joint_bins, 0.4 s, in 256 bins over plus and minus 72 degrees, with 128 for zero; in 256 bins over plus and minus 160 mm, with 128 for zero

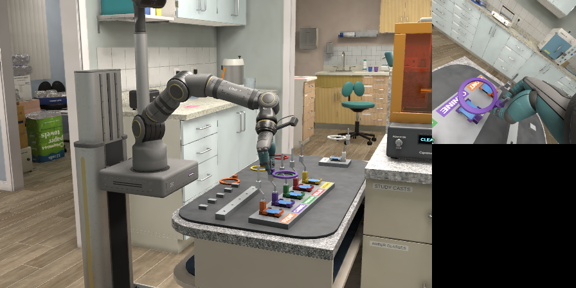R joints 27 45 29 65 -61 72 111, 600 -200 130, 20 -2 -98, -9 -100 0, 3, tips 14 28 104, 14 48 105, 5 38 53. Torso joints 476. Base. Camera 1017 -1518 481, -40 90 -19, 91 41 -1

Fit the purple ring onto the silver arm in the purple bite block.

128 128 128 128 128 128 128 22 125 105 137 125 150 138 128 128 128 128 128 128 128
